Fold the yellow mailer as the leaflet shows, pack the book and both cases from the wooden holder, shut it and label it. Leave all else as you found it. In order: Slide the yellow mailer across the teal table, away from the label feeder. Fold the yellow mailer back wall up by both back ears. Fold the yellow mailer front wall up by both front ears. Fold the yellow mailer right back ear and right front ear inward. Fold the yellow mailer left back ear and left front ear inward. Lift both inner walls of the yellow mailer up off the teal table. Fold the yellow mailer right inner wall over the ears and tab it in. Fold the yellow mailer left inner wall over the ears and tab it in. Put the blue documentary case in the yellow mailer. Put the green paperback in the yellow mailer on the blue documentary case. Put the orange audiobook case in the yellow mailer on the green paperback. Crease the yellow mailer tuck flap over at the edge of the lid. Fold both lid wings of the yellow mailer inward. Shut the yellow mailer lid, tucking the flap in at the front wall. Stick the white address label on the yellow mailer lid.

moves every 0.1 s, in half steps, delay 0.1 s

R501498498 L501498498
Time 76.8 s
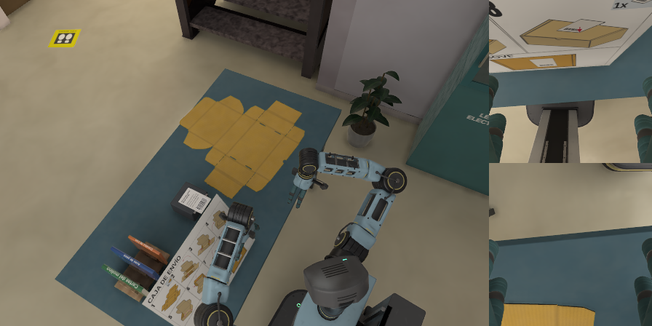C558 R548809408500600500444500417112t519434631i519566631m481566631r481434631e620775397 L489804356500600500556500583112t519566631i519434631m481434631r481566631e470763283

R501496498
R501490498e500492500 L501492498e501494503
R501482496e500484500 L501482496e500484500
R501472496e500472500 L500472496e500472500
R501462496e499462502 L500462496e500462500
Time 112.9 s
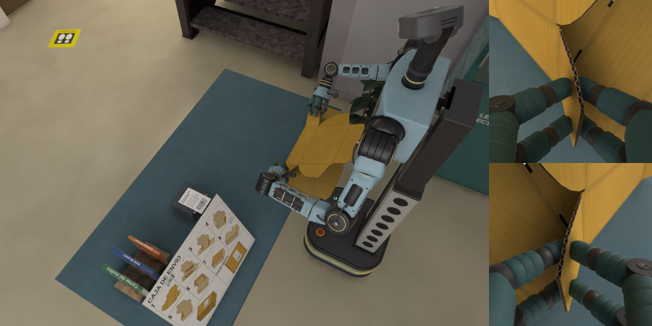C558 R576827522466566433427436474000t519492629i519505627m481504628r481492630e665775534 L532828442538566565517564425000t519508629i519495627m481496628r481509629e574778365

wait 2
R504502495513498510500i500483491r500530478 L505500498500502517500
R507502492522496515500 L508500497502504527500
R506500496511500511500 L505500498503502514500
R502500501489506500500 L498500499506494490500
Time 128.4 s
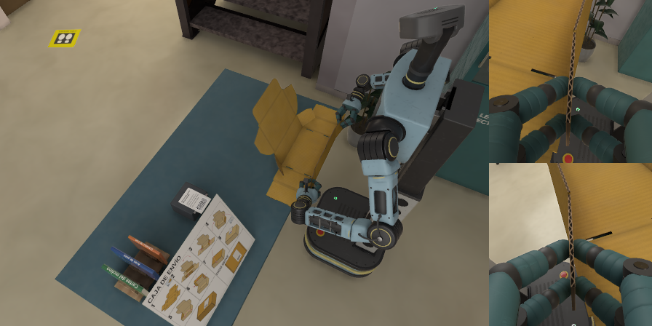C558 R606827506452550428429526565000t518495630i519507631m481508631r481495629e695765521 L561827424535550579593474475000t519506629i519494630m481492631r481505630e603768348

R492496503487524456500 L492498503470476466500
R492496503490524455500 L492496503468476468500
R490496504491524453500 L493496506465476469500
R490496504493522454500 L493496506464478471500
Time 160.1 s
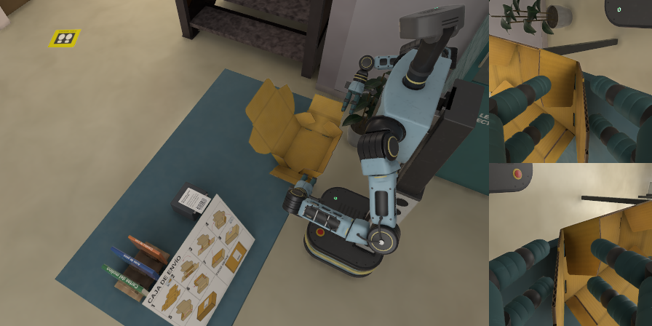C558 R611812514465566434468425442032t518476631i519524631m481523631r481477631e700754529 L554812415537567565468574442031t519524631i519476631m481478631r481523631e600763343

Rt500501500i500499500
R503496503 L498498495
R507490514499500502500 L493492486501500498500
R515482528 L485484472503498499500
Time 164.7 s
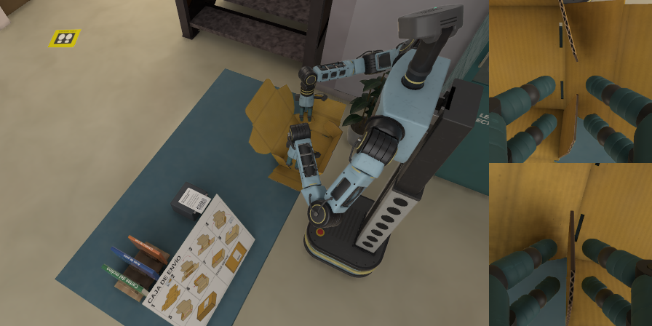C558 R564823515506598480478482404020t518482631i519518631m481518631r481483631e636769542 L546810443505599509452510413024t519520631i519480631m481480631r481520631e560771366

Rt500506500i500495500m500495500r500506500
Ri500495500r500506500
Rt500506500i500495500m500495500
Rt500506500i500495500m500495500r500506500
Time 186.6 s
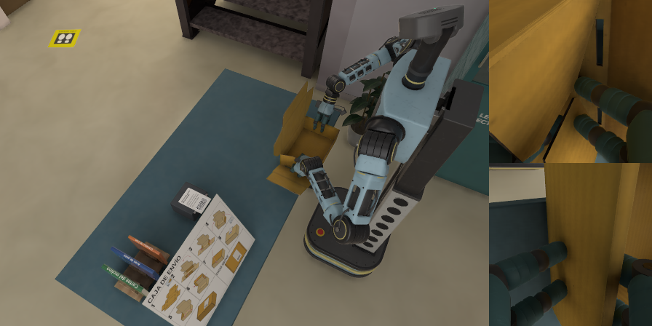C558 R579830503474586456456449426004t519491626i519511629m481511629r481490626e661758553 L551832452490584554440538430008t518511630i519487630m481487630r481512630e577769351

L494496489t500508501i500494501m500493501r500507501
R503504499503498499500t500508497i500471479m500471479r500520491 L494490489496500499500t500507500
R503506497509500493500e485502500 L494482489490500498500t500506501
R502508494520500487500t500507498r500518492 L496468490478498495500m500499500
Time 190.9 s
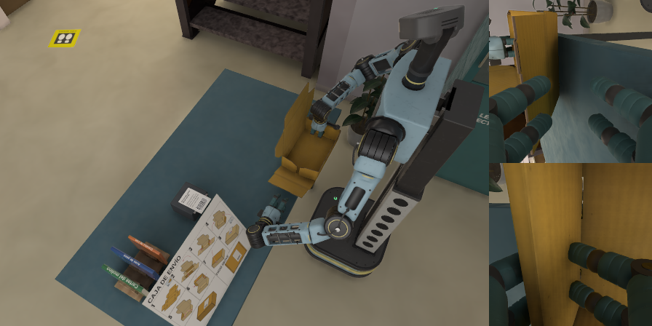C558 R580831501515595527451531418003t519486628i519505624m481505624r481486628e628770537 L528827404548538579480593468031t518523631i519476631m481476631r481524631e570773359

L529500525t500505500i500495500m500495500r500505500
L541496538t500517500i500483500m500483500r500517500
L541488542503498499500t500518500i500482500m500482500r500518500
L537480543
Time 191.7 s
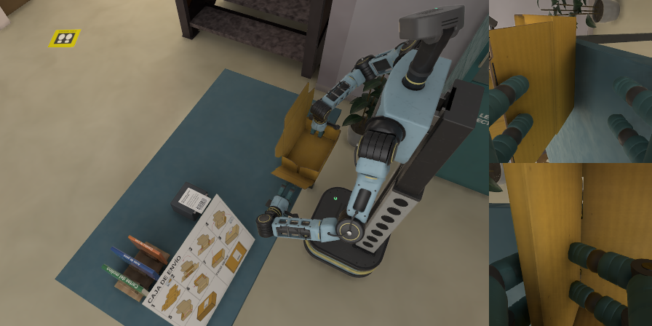C558 R580831501515595527451531418003t519486628i519505624m481505624r481486628e628770537 L537822415547537580481593468067t518542632i519459631m481458631r481542631e581775357

L522458548i500499500
L524460553
L525464555
L525468560
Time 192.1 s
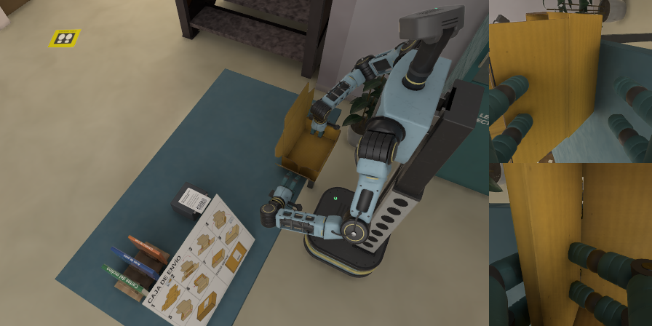C558 R580831501515595527451531418003t519486628i519505624m481505624r481486628e628770537 L540815423547536581481593469067t518542632i519459631m481458631r481542631e585775356

L527472561
L527480562
L528486563t500501500i500498500m500499500r500501500
L527496561i500497500
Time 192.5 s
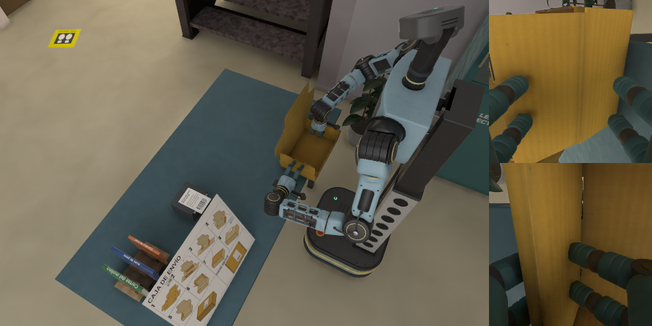C558 R580831501515595527451531418003t519486628i519505624m481505624r481486628e628770537 L544812433547536581482593469068t518542632i519458631m481458631r481542631e587777358

L526504558m500499500
L526514554
L524520548
L521522543
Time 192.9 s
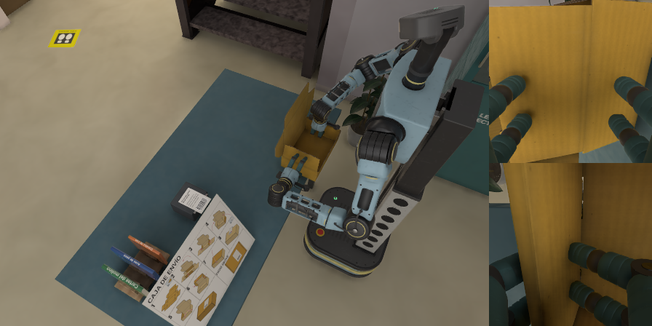C558 R580831501515595527451531418003t519486628i519505624m481505624r481486628e628770537 L548813440547536581482593469071t518543632i519456631m481457631r481542631e588778361

L518520535
L512514524500498500500
hold
Li500502500
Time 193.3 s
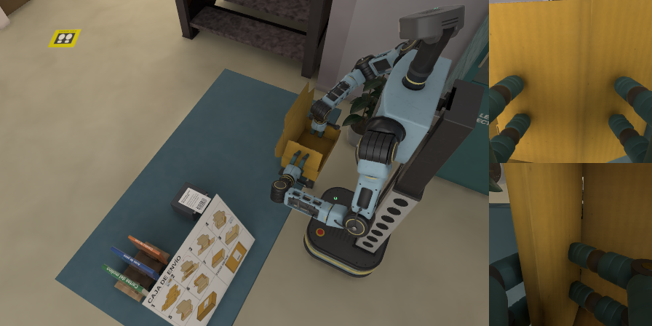C558 R580831501515595527451531418003t519486628i519505624m481505624r481486628e628770537 L550816445547535581482594470072t518543632i519455631m481456631r481543631e589780364

hold
Li500503500
hold
L500500504494502504500t500498500i500504500m500504500r500497500
L498502510483504510500t500494500i500510500m500510500r500491500
L498502514474504516500t500490499i500517500m500516499r500484499
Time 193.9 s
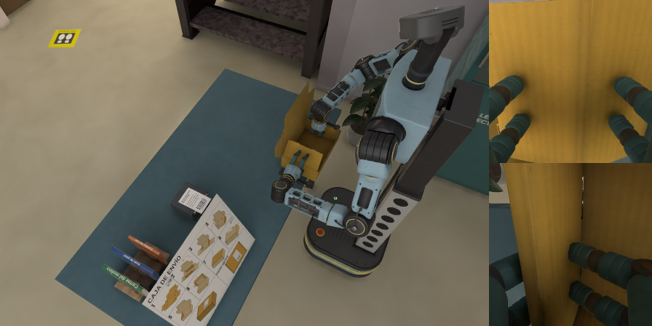C558 R580831501515595527451531418003t519486628i519505624m481505624r481486628e628770537 L550816446547536581481593469070t518542632i519455631m481457631r481541631e589780364

L502504516467504519500t500502500i500501500m500501500r500502500
L505506515466502521500t500504500i500497500
L507506516466500521500i500494500m500493500r500510500
L508508516466500521500r500504500
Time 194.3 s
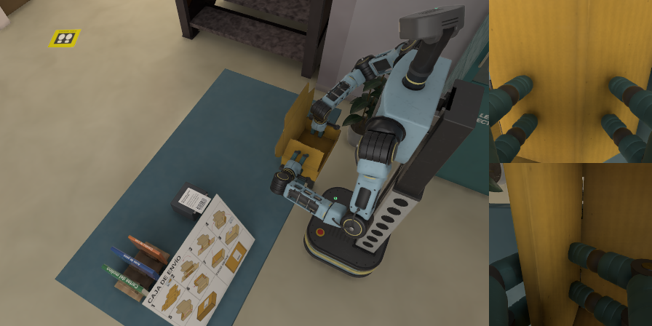C558 R580831501515595527451531418003t519486628i519505624m481505624r481486628e628770537 L550817447544554572472584454064t518541631i519460631m481461631r481539631e586779362

L508508516466500521500
L509510515466500521500t500499500i500499500m500499500r500498500
L509512515466500521500
L509514515466500521500t500498500i500504500m500504500r500497500
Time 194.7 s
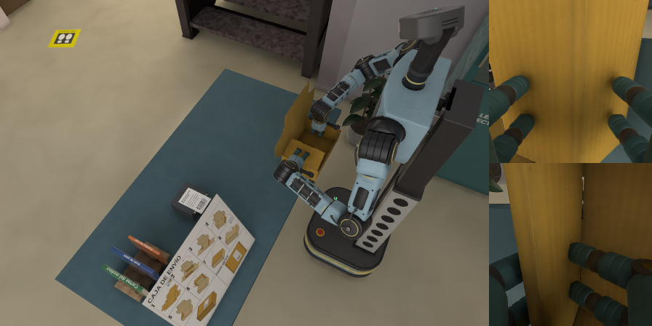C558 R580831501515595527451531418003t519486628i519505624m481504624r481486628e628770537 L551818448538569562464572441065t518541631i519460631m481460631r481542631e584778361

L509516515466500521500t500490499i500515499m500515499r500485499
L508518512466500521500t500483497i500526495m500526495r500475495
L505520509463500522500i500522496m500522496r500478496
L503520508462500524500t500501500i500496500m500496500r500501500
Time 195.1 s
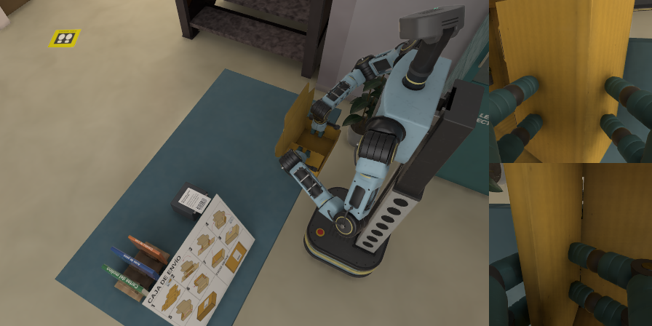C558 R580831501515595527451531418003t519486628i519505624m481504624r481486628e628770537 L552822450528585545456553428041t518531630i519473630m481473630r481531630e580778363

L503518508465500523500t500505502i500489502m500488502r500505501
L504518506468500521500t500504502i500489502m500489502r500504502
L502518505471500518500t500500501i500492502m500492502r500502501
L501516503472500515500t500497500i500503501m500505500r500495500
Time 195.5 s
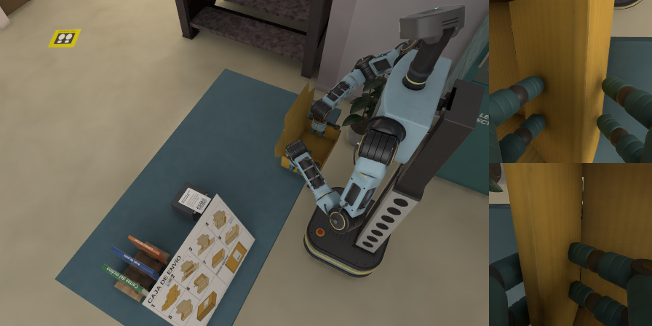C558 R580831501515595527451531418003t519486628i519505624m481504624r481486628e628770537 L552824450517594528451533419047t518533631i519470630m481467631r481533631e576779367

L501516503475500514500t500494499i500509499m500512498r500490498
L500516500477500514500
L500516500478500513500
L499514497480500511500
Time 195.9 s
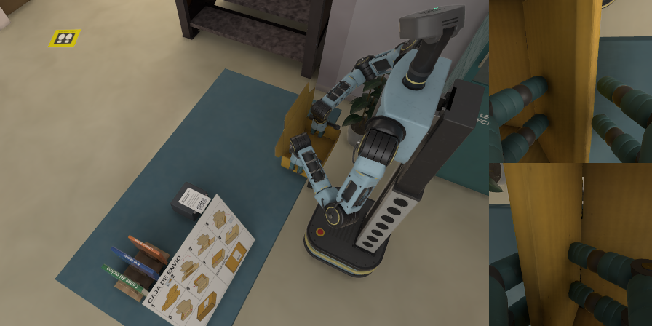C558 R580831501515595527451531418003t519486628i519505624m481504624r481486628e628770537 L551826450510598517449519416036t518528631i519475630m481474630r481526630e575780371

L499512497483500510500
L498512495486500507500r500499500
L496512494t500495499i500505500m500506499r500495499
L496510494501500498500r500495500
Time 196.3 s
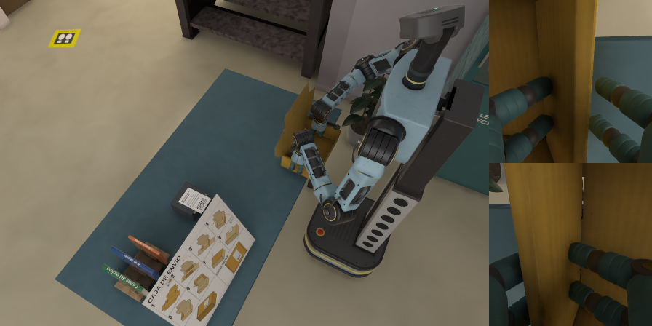C558 R580831501515595527451531418003t519486628i519505624m481504624r481486628e628770537 L551828449504600507448508415031t518527630i519479629m481478629r481523629e573781374

L495510491511500494500t500495499i500505500m500506499r500494499
L496508490520500487500t500495499i500506499m500507499r500494499
L494508489529500482500t500495500i500507499m500507499r500494499e520490456
L493508486534500479500t500495499i500509498m500509498r500493498e523488453
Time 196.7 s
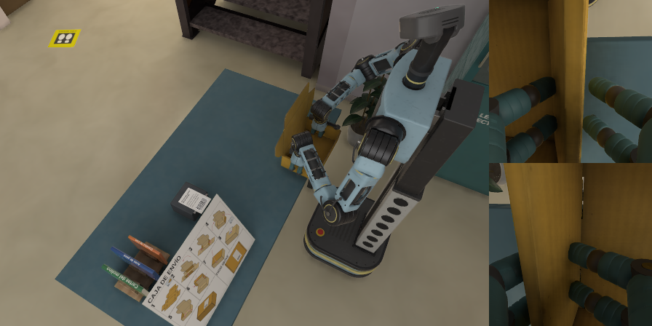C558 R580831501515595526451531418003t519486628i519505624m481504624r481486628e628770537 L551829448508599513449515416022t518520629i519482629m481482629r481517629e574780370

L493508486538500476500i500510498m500509497r500493498
L493508486539500477500t500497499i500511497m500511496r500493498
L493508486540500475500i500513496m500513496r500492498
L492508488533500481500t500497500i500515495m500515495r500492498
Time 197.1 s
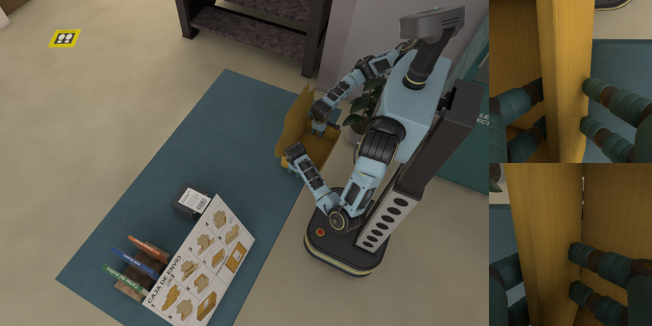C558 R580831501515595526451530418003t519486628i519505624m481504624r481486628e628770537 L550829447520592533452538421019t518516628i519481630m481481630r481514628e578778363

L493506491522500487500t500497499i500518493m500517493r500492497
Lt500497499i500520492m500520492r500492498
Lt500497499i500522491m500522491r500491498
Lt500497499i500523490m500522490r500491497
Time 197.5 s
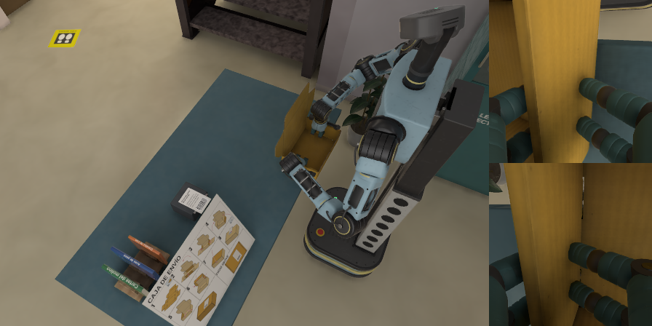C558 R580831500515595526451530418003t519486628i519505624m481504624r481486628e628770537 L550829447526586544455551427017t518514628i519481630m481481631r481512627e579777361

Lt500496498i500522490m500521490r500489496
Lt500495498m500520490r500488495
Lt500495498i500519491m500519491r500487494
Lt500494498i500519491m500519491r500486494
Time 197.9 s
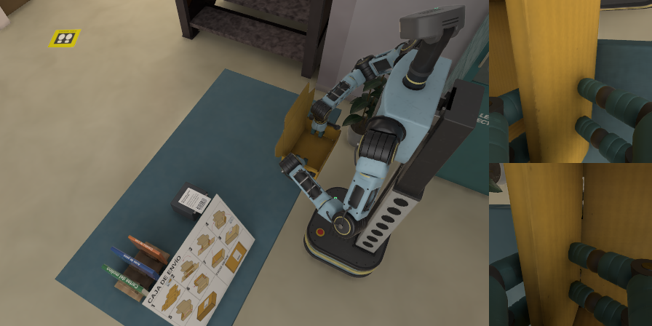C558 R580831500515595526451530418003t519486628i519505624m481504624r481486628e628770537 L550829446526586544455551427010t518512627i519485629m481486629r481511627e579777361

Li500521490m500520490r500485493
Lt500493497m500521489r500484492
L497508497i500523489m500522489r500483492
L497512497t500492497i500524488m500523488r500482491
L497516497t500492496i500525487m500525487r500481490
L497522497t500491496i500526486m500526486r500480490
L497526497t500491495i500528485m500527485r500480489
L497530497t500490495i500529484m500528484r500479488
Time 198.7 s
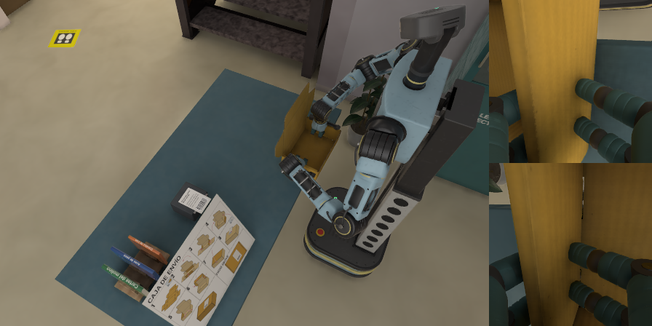C558 R580831500515595526451530418003t519486628i519505624m481505624r481486628e628770537 L550830446526586544455551427009t518510626i519485629m481485629r481510626e579777361

L497534497i500530483m500529483r500478488
L497536497
L499538497
hold
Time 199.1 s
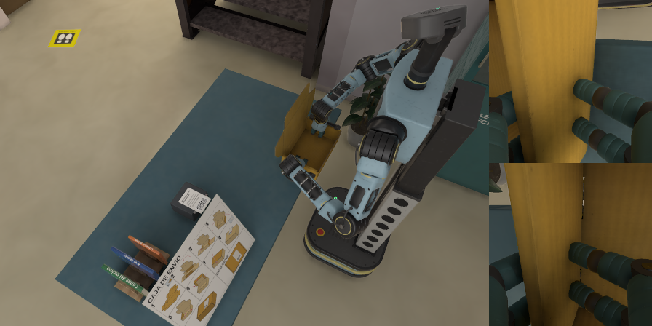C558 R580831500515595526451530418003t519486628i519505624m481505624r481486628e628770537 L549830446526585545455552427008t518509625i519484628m481484629r481508625e580777361

Lr500480489
R495502502500500500500 L495502502500500500500m500531483
hold
hold
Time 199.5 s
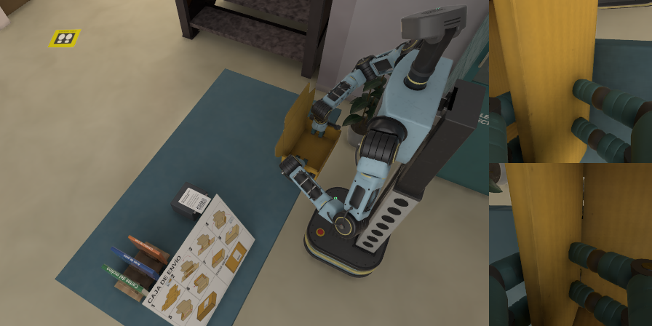C558 R580831500515595526451530418003t519486628i519505624m481505625r481486628e628771537 L549830446526586545455552427009t518510626i519485628m481485629r481509626e580777360

hold
Li500529484
Lt500490495m500529483r500478487
Lm500528484
Rm500479487 L500508500501502498500
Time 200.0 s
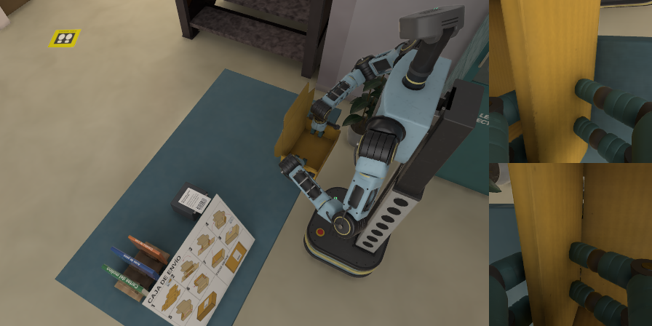C558 R580831500515595526450530418003t519486628i519505625m481505625r481486629e628771537 L549830447525586545455551427008t518510626i519486628m481486628r481510626e579777360

L501508498499502497500
L501510498497504497500
L501508498490502503500
L503508499484502507500
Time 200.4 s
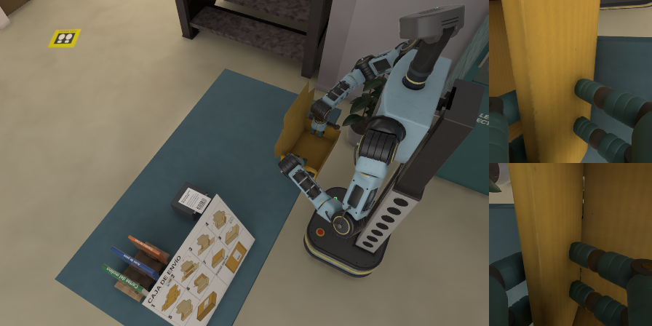C558 R580831500515595526450530418003t519486628i519505625m481505625r481486629e628770537 L549830447526586544455551427008t518510626i519486628m481486628r481509626e579777361

L504508501478502513500
L504508501475502514500i500527485m500527485r500478488
L503508503475502514500i500526486m500525486r500479488
L505506504477500514500t500490496i500524488m500524488
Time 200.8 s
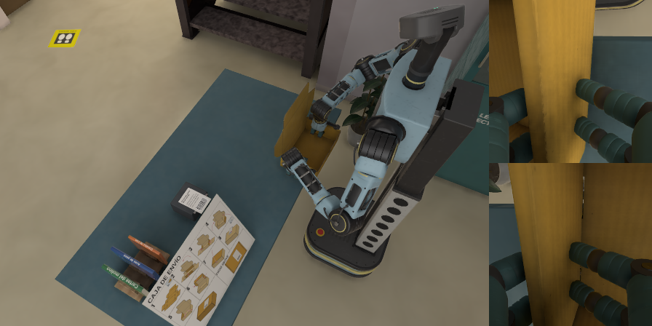C558 R580831500515595526451530418003t519486628i519505625m481505625r481486629e628770537 L549829447520592533452539422007t518511626i519487627m481487628r481510627e577777363

L505508504478500513500m500523488
L505508504475502514500t500493497i500518492m500517492r500482491
L506506507473502513500t500496498i500511496m500510496r500487494
L508506507472502515500t500498499i500506499m500505499r500492497
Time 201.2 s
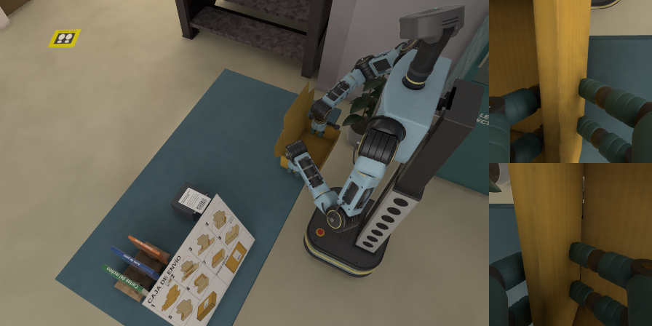C558 R580831500515595526451530418003t519486628i519505625m481505625r481486629e628770537 L549829447512597519449523417007t518513627i519489627m481489627r481512628e574779367

L509506510475502514500t500499500i500501500m500501500r500497499
L509504510480502513500t500500499i500497501m500497501r500500499
L509502510t500502500i500495501m500495501r500502500
L507500509492500503500t500499499i500498500m500498500r500498499
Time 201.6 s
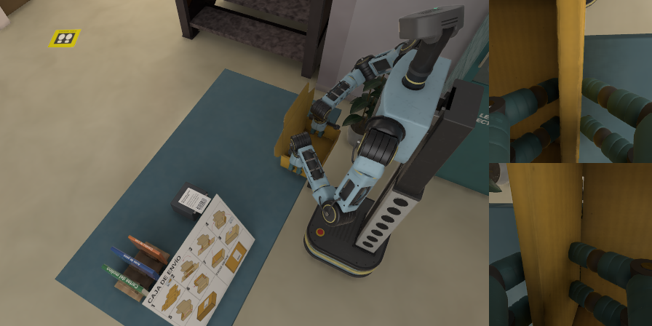C558 R580831501515595526451530418003t519486628i519505624m481505625r481486629e628770537 L550830448504600507448508415012t518516628i519488627m481487627r481516628e572780372

L507500505i500499500m500498500r500498499
L504502501t500504502i500495503m500495503r500503502
L503504499503500497500t500498501i500505500m500505500r500493499
L500506496509500495500t500489497i500516494m500517494r500481493
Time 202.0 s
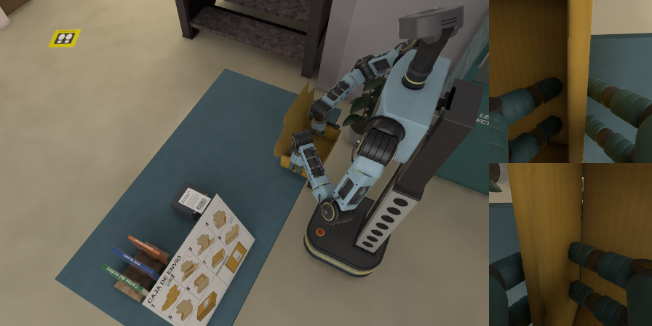C558 R580831501515595526451530418003t519486628i519505625m481505625r481486629e628770537 L550829449504600506448507415018t518518629i519485629m481484629r481518629e572781373

L497508490517500490500t500480491i500530484m500530484r500469484
L497506490523502486500t500480490i500528483m500528483r500469482
L499506491530502480500t500482492i500525485m500525485r500470483
L497506490532502479500i500526484
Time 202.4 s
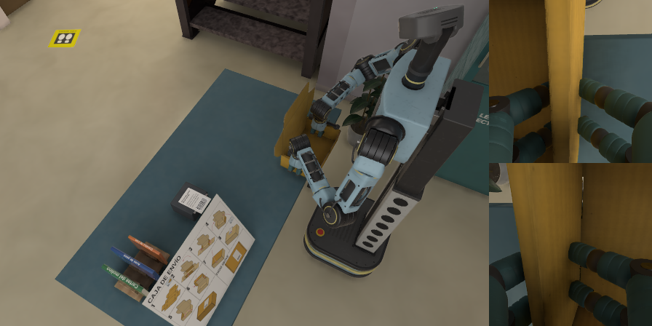C558 R580831501515595526451530418003t519486628i519505625m481504625r481486629e628770537 L549830448510598516449519416003t518511627i519492627m481492627r481511627e574779368

L497506490535500477500m500526484e523488464
L497508490535500477500i500529481m500528482r500473485
L497508492538500476500i500530479m500529480
L497508492534500479500
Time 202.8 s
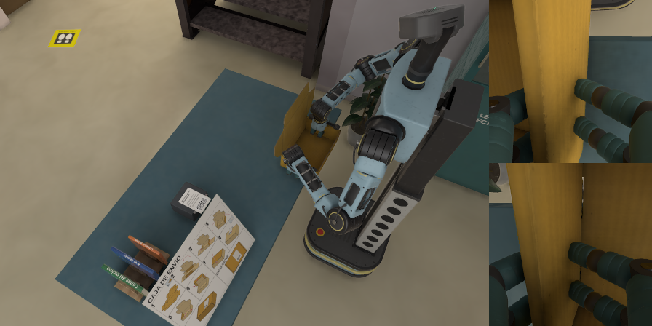C558 R580831500515595526451530418003t519486628i519505625m481505625r481486629e628770537 L549830447522591535452541422003t518509627i519489629m481489629r481509627e577777363

L498508495523500486500t500487493i500532477m500531478r500476486
L500506496
Lt500488495i500532479r500477488
hold
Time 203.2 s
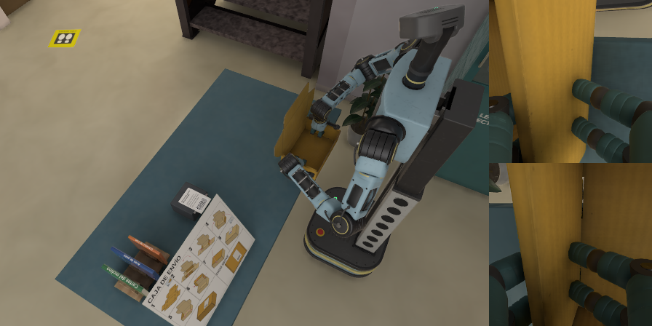C558 R580831500515595526451530418003t519486628i519505625m481505625r481486629e628770537 L549830446526587542455550426004t518508626i519488630m481488630r481508626e578776361

Li500533477m500532478
Li500534475r500478488
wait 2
L501508498t500490496i500531479m500530480r500480490
L501512498t500493498i500528482m500527483r500484493
L501516498t500495499i500526484m500525485r500486495
L501520498t500496499i500524485m500524486r500489496
L501522498t500494498i500521488m500521488r500486494
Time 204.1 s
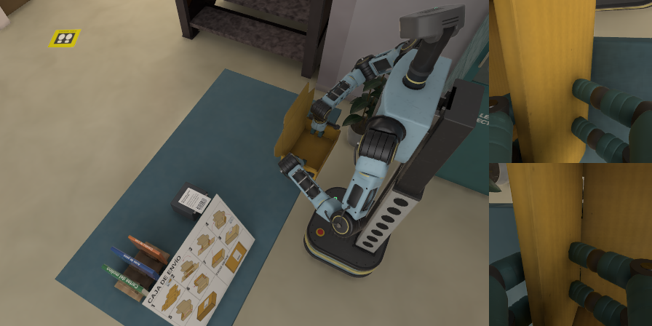C558 R580831500515595526451530418003t519486628i519505625m481505625r481486629e628770537 L549830446526587543455550426004t518508626i519487630m481487630r481508626e578776361

L501522498t500495499i500521489m500521489r500487495
hold
Lt500495499i500524488m500524488r500486495
hold
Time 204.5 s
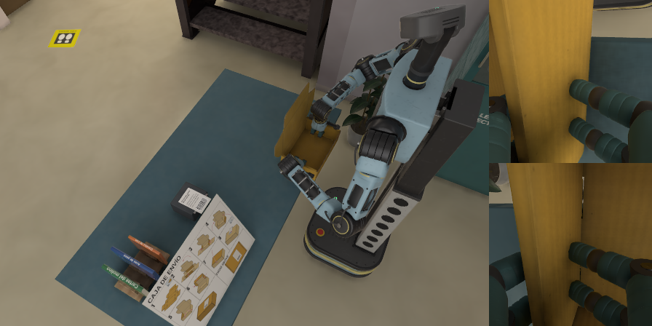C558 R580831500515595526450530418003t519486628i519505625m481505625r481486629e628770537 L549831446526586543455550426004t518506625i519486630m481486630r481506625e578776361

hold
L502510501
Rt500515494i500484491m500483491r500526486 L500504500t500497500i500523489m500523489r500489496
Rt500513495i500486493m500486493r500523489 L500504500501502498500i500522489m500522489r500490496
Rt500511496i500488495m500488494r500521490 L500502500t500498500i500521490m500521490r500490496
R499500502i500490495m500489495r500520491 L498498499
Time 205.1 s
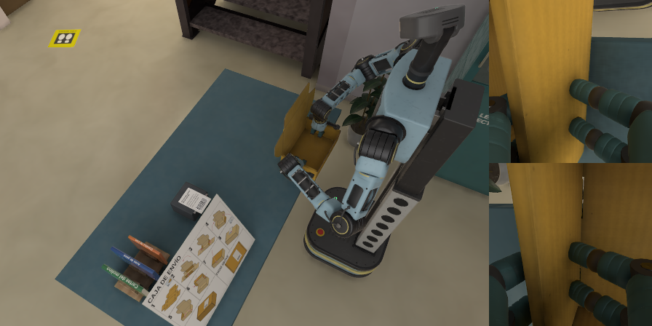C558 R580830500515595526450530418004t519486628i519505625m481505625r481485629e628770537 L549831446526587542455550426005t518506626i519486630m481486630r481506625e578776361

R493496501t500510496i500490495m500490495r500519491 L492494499i500520491r500491497
R475494497500502500500t500509497i500491496m500491496r500518492 L468494498503502499500
R455494493502504501500r500517492 L445494497503506499500m500519491
R442496489502506501500t500508497i500491496r500516493 L426496496503508499500
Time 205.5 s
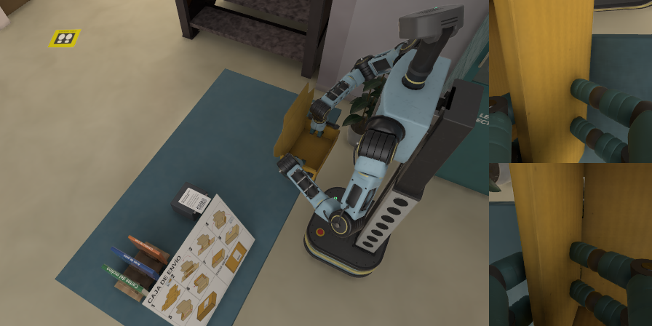C558 R577830500515595526450530419004t519486629i519506625m481506626r481485629e626770535 L546830446526587542454550426005t518507626i519486630m481486630r481507626e575776362

R434498486502508501500 L418496495503508499500
R432500488500508500500 L415498496503508499500
R432500488500508500500 L415498496503508499500
R435502489500508500500 L419498498503508499500i500518491m500518491
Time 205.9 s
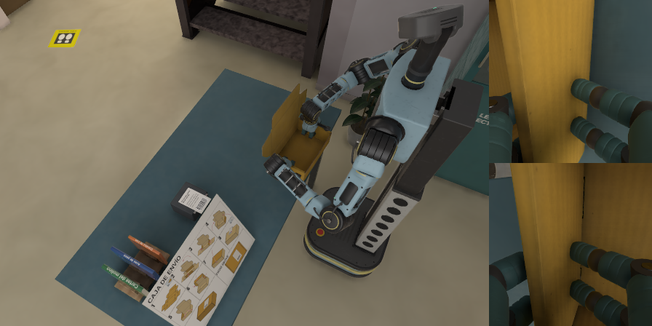C558 R567830498516595525447530421004t519486629i519506625m481506626r481485629e617770529 L533830445529587541451550428005t518508626i519486630m481486630r481507626e567776367

R442504489502506501500 L428500497503508499500
R460508492 L451504498r500490496
R478512495t500506498i500493497m500493497r500512495 L473510498t500498499i500514494m500514494r500492497
R494510500t500502499i500498499m500498499r500504498 Lt500499500i500505498m500505498r500497499
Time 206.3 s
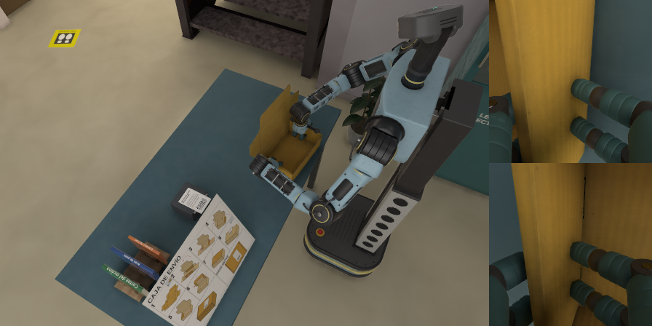C558 R558830496518595525444531423004t519486629i519506625m481505626r481485629e611768524 L522830445531586540449550431005t518507626i519486630m481486630r481507626e561775372

Rt500499500i500501500m500501500r500499500 Lt500501500i500499500m500499500r500501500
R501508503500500500500t500497500i500504501m500504501r500497500 Lt500504501i500498500m500498500r500504501
Rt500496500i500506501m500506501r500496500 L502508501t500506501i500497499m500496499r500506501
Rt500492501i500514505m500515504r500493501 Lt500515504i500492500m500492500r500516505
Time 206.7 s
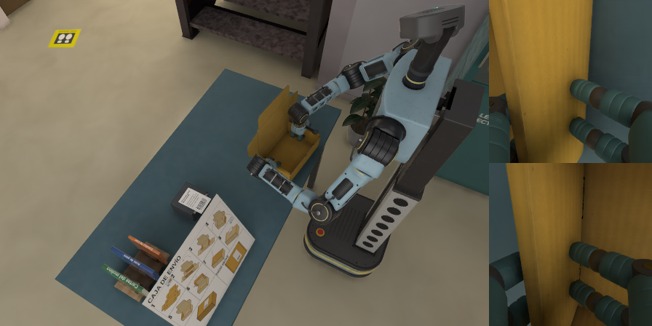C558 R557831496517595525444531423007t519483629i519507625m481506625r481483630e611768524 L521831445531586540448551431009t518508626i519483631m481483631r481507625e560774372

Ri500518505m500516504 Lt500513504i500491500m500491500r500517505
Rt500496502i500514505m500513504 Lt500510503i500491500m500492500r500512504
Rt500498501i500507502 Li500496500m500496500
Lt500502501i500500501m500500501
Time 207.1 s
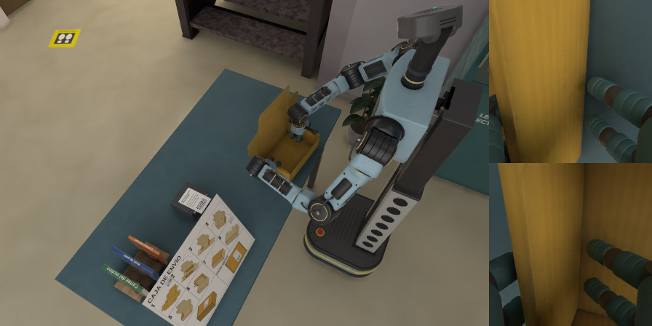C558 R557832496517595525444531423032t519476631i519524630m481522630r481476630e611768524 L521832445531586541449551431033t518523630i519473631m481473631r481523630e561775372

Li500502500m500502500
Lt500501500i500502500m500502500r500501500
hold
R503496499 L502496501
R503494499 L502492501
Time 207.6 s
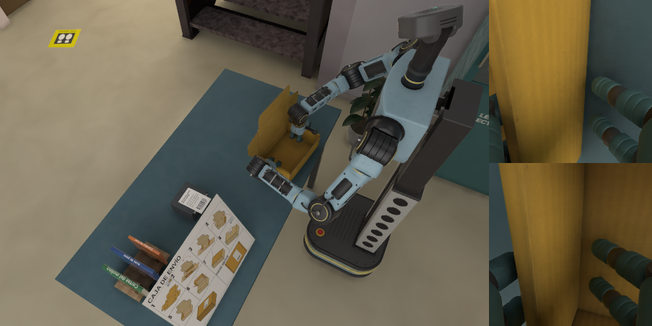C558 R557831496517595525444531423033t519475631i519524631m481524631r481476631e611768524 L521832445531586541449551431034t518525631i519475631m481475631r481525631e561775372

R502490501 L502488501
R502490501 L503488499
R502492501
hold
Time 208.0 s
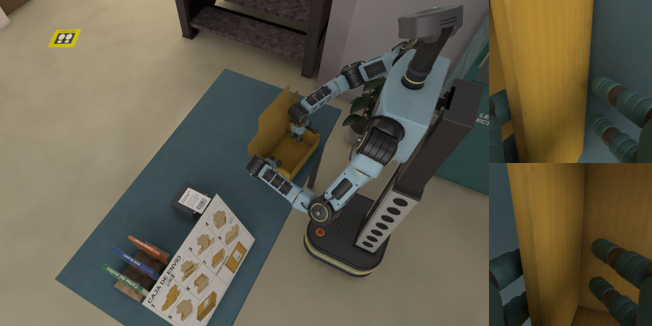C558 R557830496517595525444531423033t519475631i519524631m481524631r481476631e611768524 L521830445531586541449551431034t518525631i519475631m481475631r481525631e561774372

hold
L502498501
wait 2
R504480501 L504480501
R504460501 L504460501
R504434501 L502436501
